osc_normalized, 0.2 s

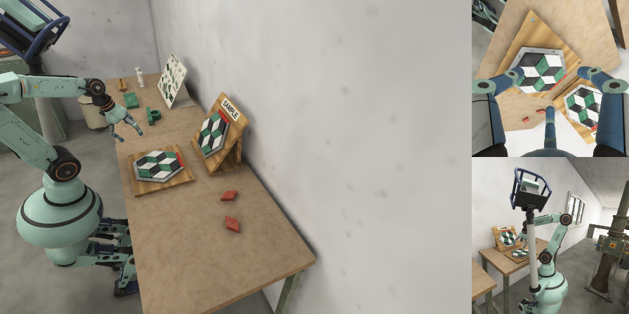R 263 67 190, 39 -1 -92, 90 19 38, 95, tips 0 -55 146, 48 28 146, -48 28 147. Base. Camera 283 -1029 871, 33 70 -63, 92 -40 3

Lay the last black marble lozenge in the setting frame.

done
